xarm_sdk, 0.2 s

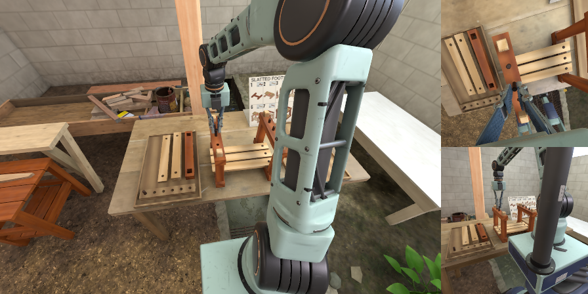R 509 67 991, 0 -1 -100, -1 -100 1, 14. Base. Camera -3 123 1458, 65 -10 -75, -15 -99 0
arm.set_servo_cartesian([508.7, 66.8, 990.5, 179.6, 0.0, -0.5])
arm.set_gripper_position(86)
base.move(0.0, 0.0, 0.0)

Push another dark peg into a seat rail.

arm.set_servo_cartesian([509.0, 66.9, 992.3, 179.6, 0.0, -0.5])
arm.set_gripper_position(127)
base.move(0.1, 0.0, 0.0)
